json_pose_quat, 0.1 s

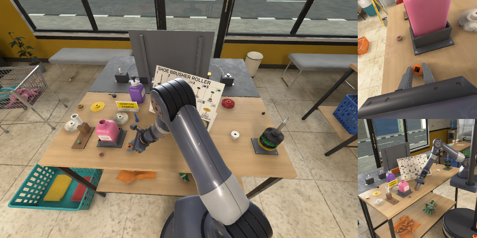R 415 439 20, 0 74 -67, 100 0 0, 26. Base. Head 2 50. Camera 18 158 733, 65 3 -76, 4 -100 0
{"arm": {"position": [0.415, 0.439, 0.020], "rotation": [0.287, -0.646, -0.648, -0.285], "gripper": 0.026}, "base": [0.000, 0.000, 0.000], "head": [0.041, 0.865]}

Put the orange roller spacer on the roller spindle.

{"arm": {"position": [0.415, 0.438, 0.025], "gripper": 0.017}}
